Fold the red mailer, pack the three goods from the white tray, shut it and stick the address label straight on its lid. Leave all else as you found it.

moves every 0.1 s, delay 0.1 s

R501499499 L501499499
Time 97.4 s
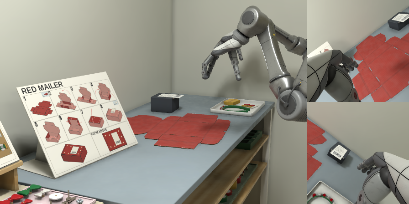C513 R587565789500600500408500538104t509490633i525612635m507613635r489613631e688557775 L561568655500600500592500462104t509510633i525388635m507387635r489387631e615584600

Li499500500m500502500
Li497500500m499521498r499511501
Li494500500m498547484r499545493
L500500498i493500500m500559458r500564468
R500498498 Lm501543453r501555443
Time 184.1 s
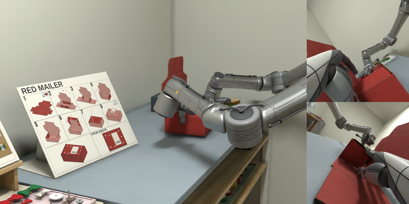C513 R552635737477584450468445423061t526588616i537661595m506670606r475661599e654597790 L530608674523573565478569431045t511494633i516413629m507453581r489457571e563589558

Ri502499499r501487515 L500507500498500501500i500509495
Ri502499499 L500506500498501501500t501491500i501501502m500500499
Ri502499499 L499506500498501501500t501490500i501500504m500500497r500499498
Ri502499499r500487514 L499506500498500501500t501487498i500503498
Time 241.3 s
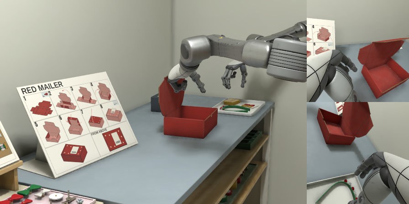C513 R601602780499600500409499459053t513515634i526584636m507586635r489544571e706523795 L529576633542575552585487449058t510500634i516398635m507453580r489457571e584538523

R537523519500482499500t502509500i500494500m500489500
R522513510500489499500t502510500i500494500m500495500
Rt500503500m500495500 L501499499
Rt501503500
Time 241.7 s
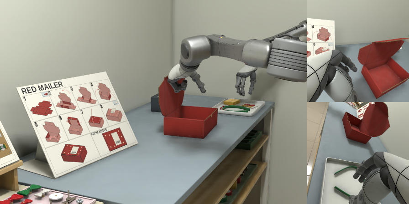C513 R610608785499600500417500444034t514525634i526575636m507576635r489544571e709521793 L529576633542575551585487449058t510500634i516398635m507453580r489457571e584538523

Ri500497499
R501504500i500499500
R500517500t500501500i500501500
R498529500t500502500i500501500
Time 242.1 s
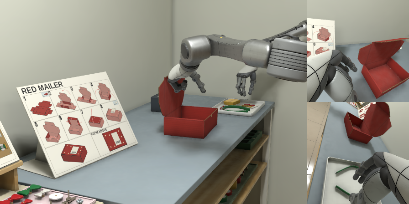C513 R610610786500600500417500444031t515526634i526573636m507574635r489544571e708522794 L529576633542575551585487449058t510500634i516398635m507453580r489457571e584538523

R498532500
R500528500t500501500
R501524499
R501519498
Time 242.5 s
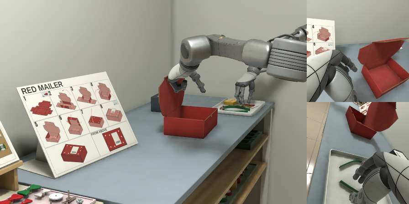C513 R610622786500600500417500444030t515528634i525574635m507574635r489544571e704528797 L529576633542575551585487449058t510500634i516398635m507453580r489457571e584538523

R501510499
hold
hold
Rt500501500m500499500
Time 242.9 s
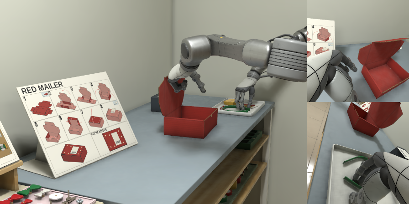C513 R610626786500600500417500444030t515528634i525574635m507574635r489544571e703529798 L529576633542575551585487449058t510500634i516398635m507453580r489457571e584538523

Rt501504500i500496500m500496500
Rt501505500i500495500m500495500
Rt501505500i500495500m500495500
Rt501504500i500495500m500495500
Rt501504500i500495500m500495500
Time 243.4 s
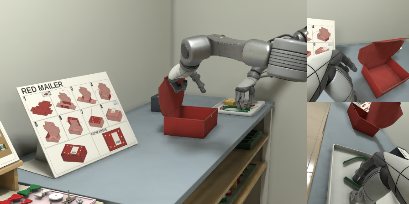C513 R610626786500600500417500444019t516533634i526568635m507568635r489544571e703529798 L529576633542575551585487449058t510500634i516398635m507453580r489457571e584538523

Rt501504500i500495500m500495500
Rt501504500i500495500m500495500
Rt501504500i500495500m500495500
Rt501504500i500495500m500494500
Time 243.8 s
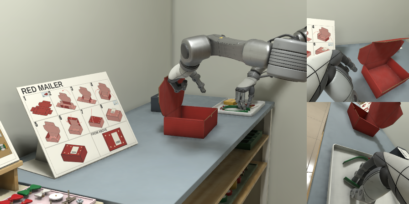C513 R610626786500600500417500444008t516537634i526562636m507562636r489544571e703529798 L529576633542575551585487449058t510500634i516398635m507453580r489457571e584538523

Rt501504500i500495500m500494500
Rt501504500i500494500m500495500
Rt500502500m500499500
Rt500505498i499498499m500497498
